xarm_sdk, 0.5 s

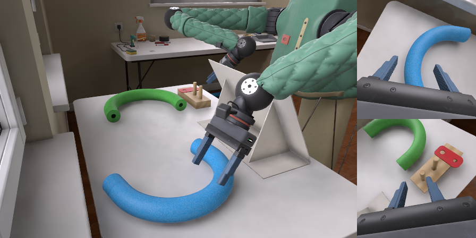R 527 -41 141, 60 -32 -73, -45 -89 2, 44. L 783 576 122, 56 16 -81, 28 -96 0, 84. Base. Camera 1000 1052 497, -26 -87 -43, -96 28 0
right.set_servo_cartesian([526.9, -40.6, 140.5, 178.6, -42.9, -26.1])
right.set_gripper_position(342)
left.set_servo_cartesian([783.4, 576.1, 122.1, 179.7, -35.5, 16.4])
left.set_gripper_position(649)
base.move(0.0, 0.0, 0.0)

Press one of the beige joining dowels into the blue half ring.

right.set_servo_cartesian([521.6, -56.1, 118.7, 180.2, -46.0, -34.2])
left.set_servo_cartesian([785.9, 577.6, 98.3, 179.9, -35.0, 17.7])
base.move(0.0, -0.1, 0.0)
